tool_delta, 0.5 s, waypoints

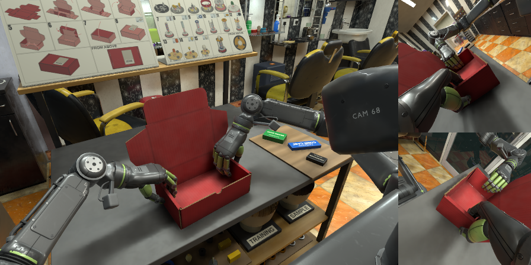R 89 479 593, 3 100 2, -77 4 -64, 4, tips 16 41 123, 21 60 125, 4 59 125, -12 57 120, -28 57 109. L -110 466 467, 28 95 16, -83 32 -46, 15, tips 16 -37 124, 21 -68 126, 4 -68 125, -13 -67 122, -29 -66 109. Base. Camera 1366, -2 49 87, 100 3 0

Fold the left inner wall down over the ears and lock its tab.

R501499505500500500496t501518493i500491497m500494497r500496498l500500500 L499500496525500499485t503473488i499516495m500507498r500505499l500502500 B500500500
